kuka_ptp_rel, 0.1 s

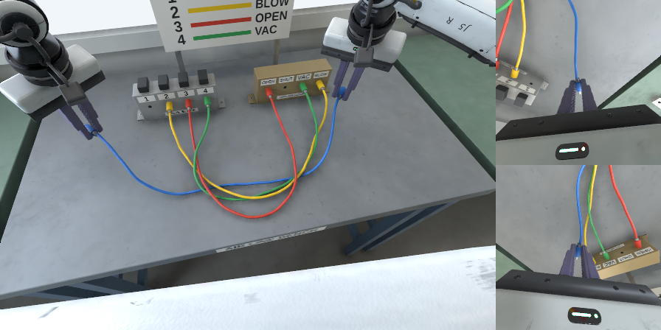R joints 78 44 -73 90 -113 95 -104, 564 -283 113, 20 -14 -97, 55 83 0, 14. L joints 100 47 -105 100 -99 85 -78, 516 282 112, 17 19 -97, -74 67 0, 14. Torso joints 394. Base. Head -7 57. Camera 139 -8 500, 54 -6 -84, -12 -99 0

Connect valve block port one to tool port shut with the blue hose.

R: PTP_REL {A1 0.23, A2 -1.59, A3 -0.41, A4 -0.92, A5 -0.23, A6 -0.83, A7 -2.71}
R: GRIP(0.0)
L: PTP_REL {A1 -0.38, A2 -1.81, A3 0.28, A4 -1.41, A5 -0.01, A6 -0.80, A7 -3.46}
L: GRIP(0.5)
